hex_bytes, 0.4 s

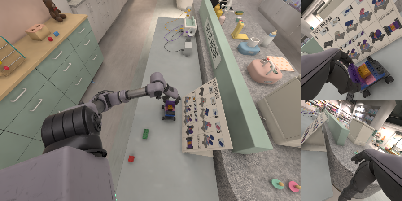R 345 579 -256, 1 96 26, 76 -18 63, 96, tips 15 -12 123, 26 105 124, 5 106 125, -16 106 122, -40 102 103. L 137 653 408, 0 100 0, -100 0 5, 58, tips 15 -10 124, 24 -83 125, 5 -83 125, -12 -43 56, -28 -40 51. Base. Head 68 57. Camera 770, 0 84 54, 100 0 0

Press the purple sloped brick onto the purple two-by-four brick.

8008008008008008000008008008008008008008008008008008008008008008007FD82087B8008008008E2800800800800800800800800800800800800800800800800800800800800
